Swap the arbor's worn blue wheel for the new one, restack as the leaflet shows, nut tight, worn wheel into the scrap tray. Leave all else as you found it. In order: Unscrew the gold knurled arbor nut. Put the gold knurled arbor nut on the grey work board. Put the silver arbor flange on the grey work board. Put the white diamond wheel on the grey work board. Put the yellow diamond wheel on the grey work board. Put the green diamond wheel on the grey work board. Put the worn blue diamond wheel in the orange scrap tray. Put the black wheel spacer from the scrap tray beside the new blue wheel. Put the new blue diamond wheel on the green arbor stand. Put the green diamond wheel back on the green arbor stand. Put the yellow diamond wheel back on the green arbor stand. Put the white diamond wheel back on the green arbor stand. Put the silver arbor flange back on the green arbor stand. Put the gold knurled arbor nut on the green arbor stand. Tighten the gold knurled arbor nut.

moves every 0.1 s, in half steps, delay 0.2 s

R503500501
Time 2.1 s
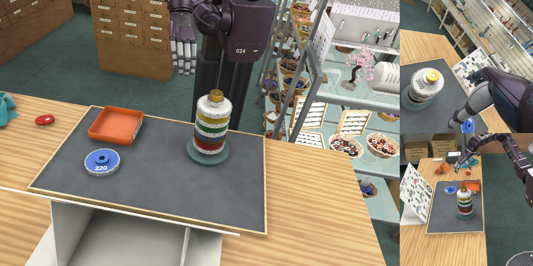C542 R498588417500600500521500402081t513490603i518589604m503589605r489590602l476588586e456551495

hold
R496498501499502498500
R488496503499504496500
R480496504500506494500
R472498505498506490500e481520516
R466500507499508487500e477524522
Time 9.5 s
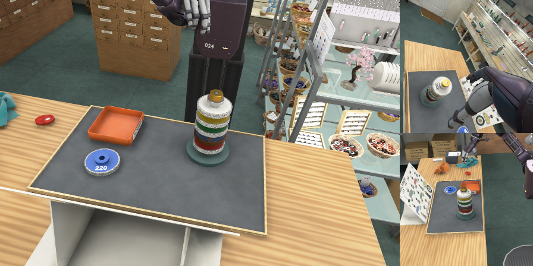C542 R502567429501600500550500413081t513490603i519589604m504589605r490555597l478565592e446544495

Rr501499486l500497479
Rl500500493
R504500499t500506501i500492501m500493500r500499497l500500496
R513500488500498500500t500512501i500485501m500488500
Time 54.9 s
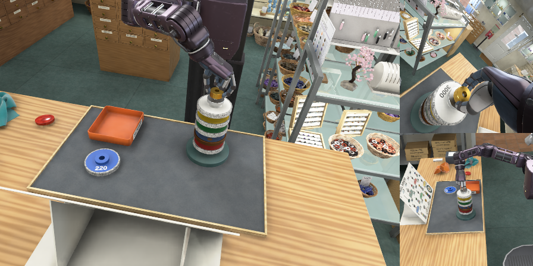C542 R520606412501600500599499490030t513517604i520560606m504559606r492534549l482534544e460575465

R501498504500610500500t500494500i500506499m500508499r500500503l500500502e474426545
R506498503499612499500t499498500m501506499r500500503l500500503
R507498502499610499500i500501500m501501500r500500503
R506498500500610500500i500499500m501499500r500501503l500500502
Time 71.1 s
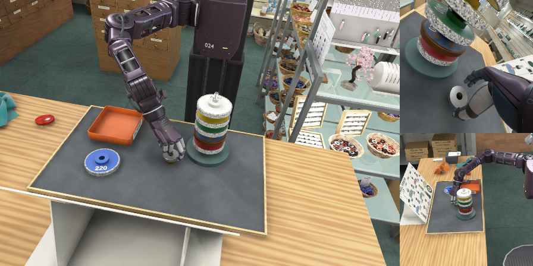C542 R491651400500600500579500439058t512504604i520575605m505575605r492534553l482532549e445595471

R496468498
Rr500500501
R501496501
hold
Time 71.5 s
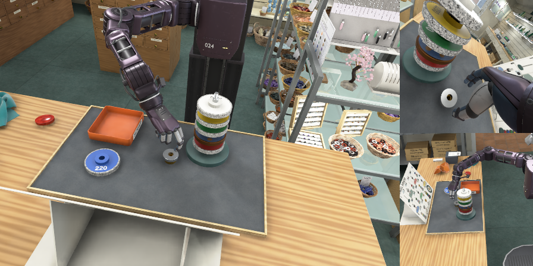C542 R490642399500600500579500439058t512504604i520575605m505575605r492534555l482532550e444590472

R501498501
Rt500499500i500501500
Rt500496501i498504501m499490497
Rt500491500i496509500m499471483
Rt500488499i494511499m499465468
Rt501490498i495509498m500474465
Ri498505499m500491476
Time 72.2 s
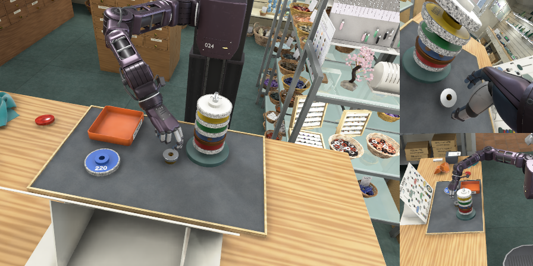C542 R489642399500600500579500439057t512498605i517582606m505554596r492534556l482532550e444590472

Ri498502499m501497490
Rm501499495
Rm501499497
Rm500500497
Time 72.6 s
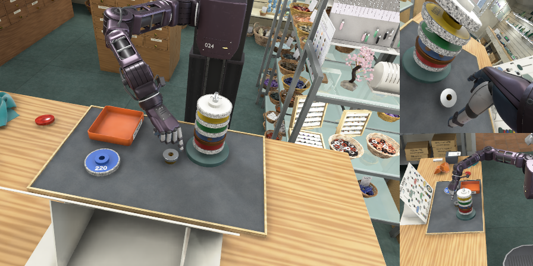C542 R489642399500600500579500439060t513490603i514589604m505537566r492534556l482532550e444590472

Rt499503501i500496501
R501486501t499518502i500483502e500486503
R503468503
R510442508500502500500i500487500
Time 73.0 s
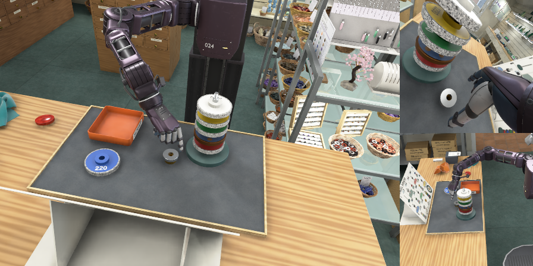C542 R489642399500600500579500439058t513491603i512587604m505537562r492534556l482532550e444590472

R516422515501504499500t500501500i500499500
R519428518502512493500t500501500i500499500
R515452516505524488500t500504500i500496500
R513468515507532483500t501510499i501490499m500500498r500500498l500501499e485472519
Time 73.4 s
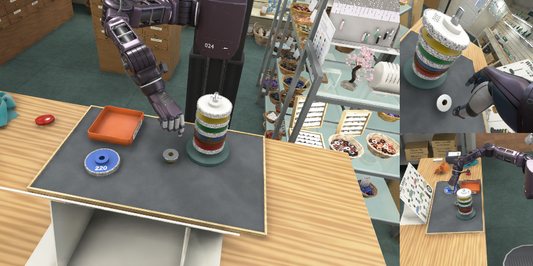C542 R491629401501600501578500437036t512506605i512573605m505537562r492534556l482532550e443584473

R516470515507532483500t501514499i501486499m500500497l501500498
R522468521507532483500t500499500i500502500m500500501r500500501l500500501
R524466524507534483500m500500502r500500501
R523466525508534482500
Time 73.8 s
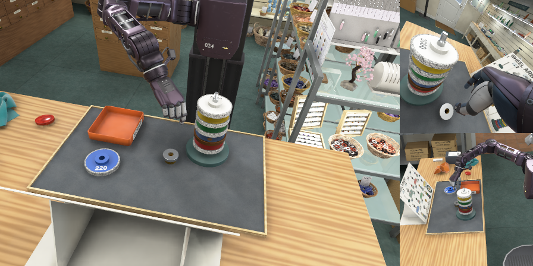C542 R494623404513599503562495422020t513516604i513561605m505537560r492534554l482533548e441577476

R524466524508534482500
R523468522508532482500
R522472521507532483500e500460521
R522476518507534483500
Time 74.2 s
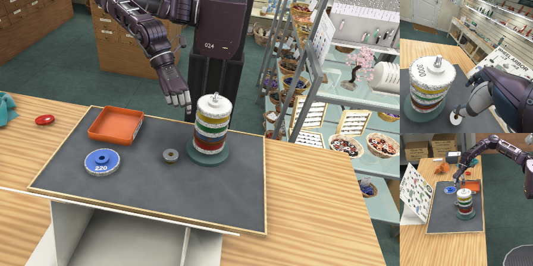C542 R499616408526596504540493409031t512509605i513570605m505537562r492534555l482533550e438571481

R522478515507534483500
R526480514507532483500
R535478515507532483500
R543480512507532483500
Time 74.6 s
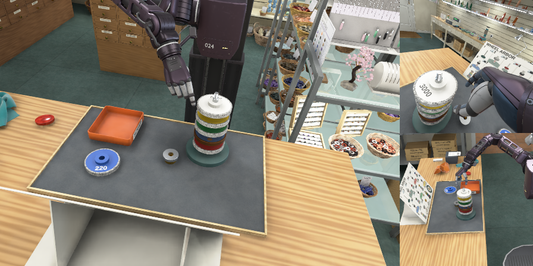C542 R504610412540592500513494401031t512509605i513570605m505537563r492534555l482533550e440561485

R548486508507532483500e526476493
R542492505506526486500e522490488
R531496502505520490500
R516498499503512494500
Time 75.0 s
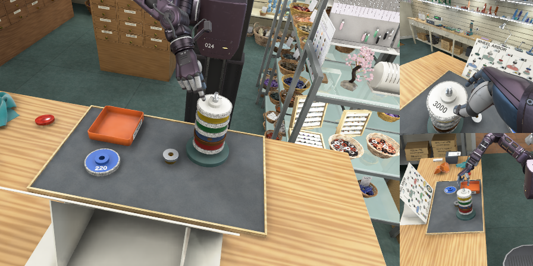C542 R512607414548587495493498400031t512509605i513570605m505537563r492534555l482533550e444556485

R508498500
hold
hold
hold
hold
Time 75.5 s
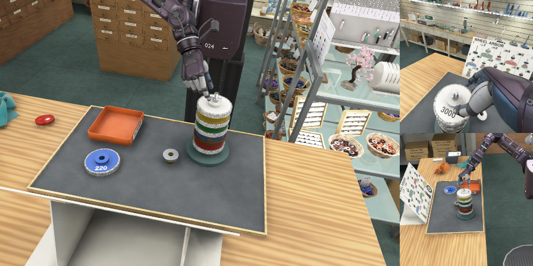C542 R515607413551586493486500401031t512509605i513570605m505537563r492534555l482533550e447555484

hold
R511508501
R520518498t500502500i500499500
R524524497t500507499i500494500m500500499l501500499
R521526497t500501500i500499500m501500500l501500500
R513524499m501500500
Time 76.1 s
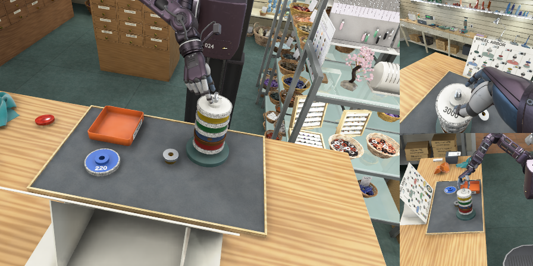C542 R518609413551586493486500401030t512510605i513569605m505537563r492534555l482533550e448555482

R507520502i500502500m500500501
Rm499500500
R503504503
Rt500505500i500495500
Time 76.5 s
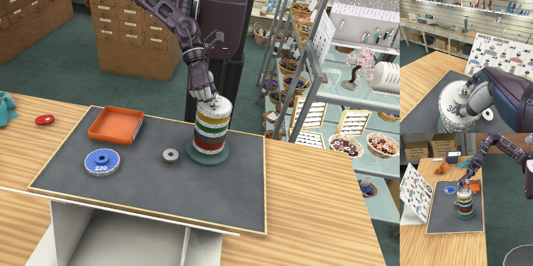C542 R520614412551586493486500401029t513511605i513568605m506537563r492534555l483533550e449558479

hold
hold
Rt499505500i500495500
Rt499505500i500495500
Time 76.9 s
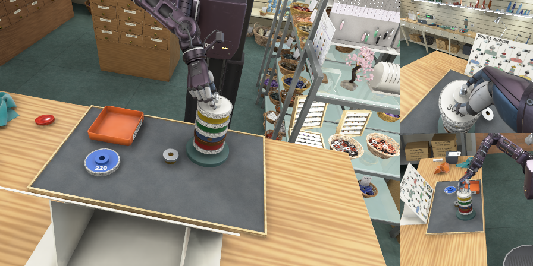C542 R520614413551586493486500401025t514514605i513565605m505537562r492534555l483533550e449558479

hold
Rt499504499
Rt500512497i501488497m500500498r500500498l500500498
R503502500t500519495i502481495m500500497
R503498500t500519495i502480495r500500497
R503488500t500520495m500500497l501500498
R503468500t500517496i501483496r500500498
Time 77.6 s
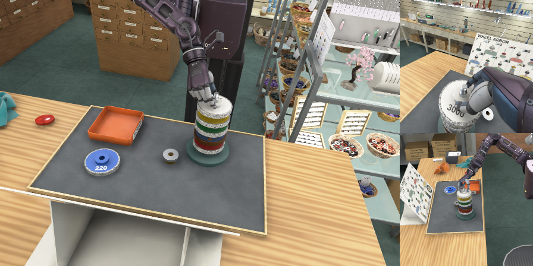C542 R520614413551586493486500401020t514517604i513562605m505537560r492534554l482533548e449558479

R501444501t501515497i501486497m500500497r500500498l501500498e503472519
R500424503t502517496i502484496r500500498l500500498e503466524
R496416504t502519495i503482495m501500497r500500498l500500498e499470525
R475430511500502500500t502520495i503481495r500500498l500500498
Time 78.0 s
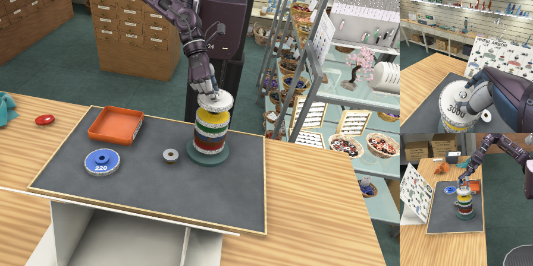C542 R520606412551586493486500401020t513517605i512562605m505537557r492534551l483533546e450555481

R453452523t502518496i503483496m500500498r500500498l500501498
R430490530500504500500t502520495i502481495m500501498r500501498
R416522535500506500500i502481495
R415550537500506500500l500501499e435532550
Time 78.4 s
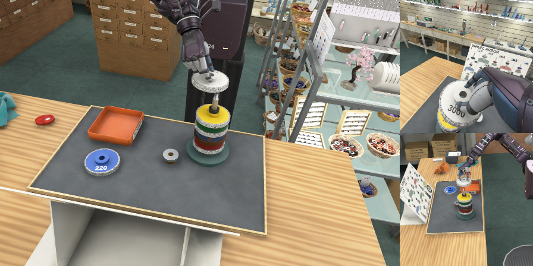C542 R510594416551586492484500401020t513517604i513562605m505537554r492534548l482533544e443552490

R419566535500506500500r499501499e434548546
R429578532500506500500e436566536
R439588528501506501500e445574528
R454598520501504501500e455578519
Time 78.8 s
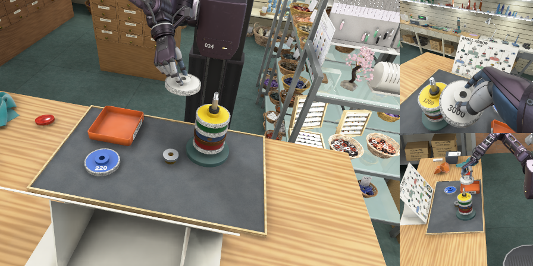C542 R494605422551585490480500402020t513517604i512562605m506538553r492535547l482534543e432558498

R468604515
R484610509
R496612504
R501614501
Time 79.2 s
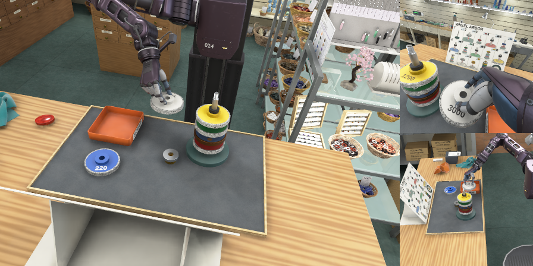C542 R485626426550586489478500402020t513517604i512562605m506538553r491535547l482534543e422574502

R501606501e501562480
R503588503e502552485
R503566503e502540490
R501540501e503524492
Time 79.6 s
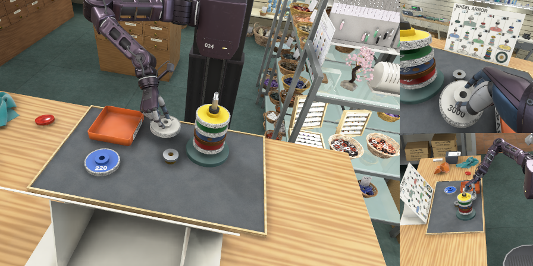C542 R485649426550586489478501402020t513517604i512562605m506538553r491535547l482534543e421587498

R501522501
hold
R501502501
hold
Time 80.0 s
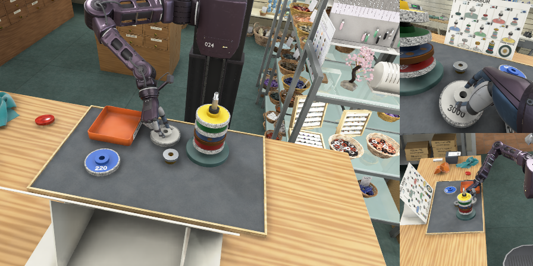C542 R485657426550586489478500402020t513517604i512562605m506538553r491535547l482534543e422593496

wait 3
R503500500
hold
hold
R503502500t501510498i501490498
Rt500499500i500499500
Rt500498500i500502500
Rt500496500i500504500
Rt500496500i500505500
hold
hold
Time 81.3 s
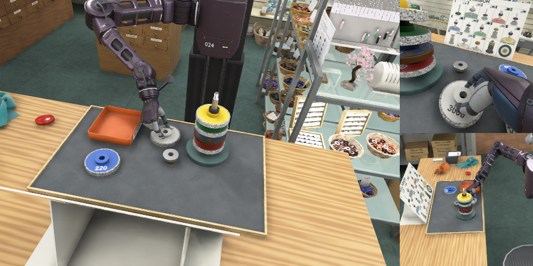C542 R485657426550586489478500402025t513514604i512564605m506538553r491535547l482534543e422593496

Rt500498500i500503500
R503492500t499495500i500506500m500499504r500500501l500499502
R503476500t499495500i500507500m500500505r500499505l500499504
R504458499t499497500i500503500m500500505
R509442498t499500500i500499500m500500505
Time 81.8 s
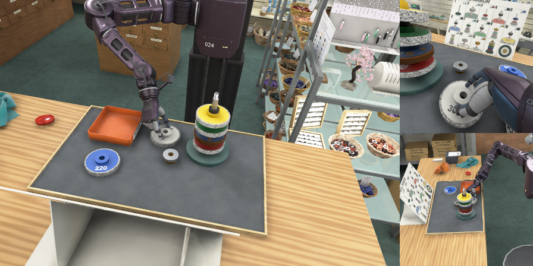C542 R485657426550586489478500402032t513509605i512570605m506537555r491535548l482534544e422593496

R517432492t500501500m500499504r500500502l501499502
R526428487500498500500r500500502l501499502e513450491
R536426481500496500500m500500502l501499502
R551418473500494500500r500500502
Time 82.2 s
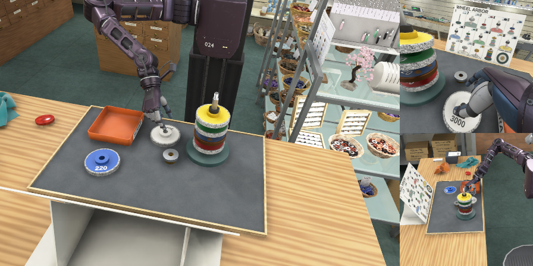C542 R488643424551586489478500402033t512508605i512570605m506536561r491534553l482533548e423584495

R558416469500494500500r500500502l500500501
R564414466499494501500
R570422470499494501500e552444462
R579436472500494500500l500501501e557450459
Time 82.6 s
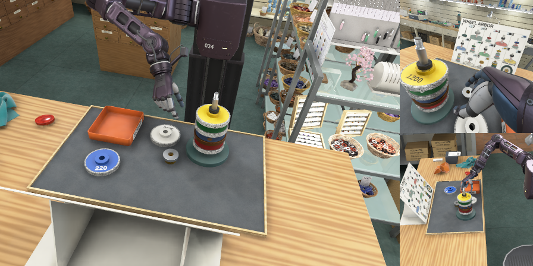C542 R497628419551586491482500402033t513508605i512570605m506537562r491534555l482532549e429575491

R576456477e554466462
R562478485500496500500e543482470
R537490493
hold
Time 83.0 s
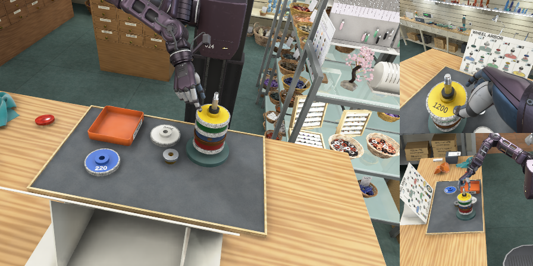C542 R512616414551586493485500401033t513508605i512570605m506537562r491534555l482533550e440565482

R504500502
hold
R504500502
hold
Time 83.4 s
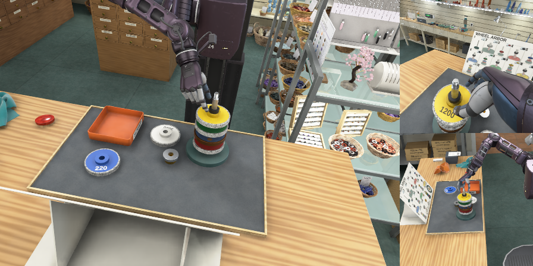C542 R515616413551586493486500401033t513508605i512570605m506537562r491534555l482533550e443564480

hold
hold
R513508499
R523516498i500499500
R526522498t500506500i500494500m500500499l500500499
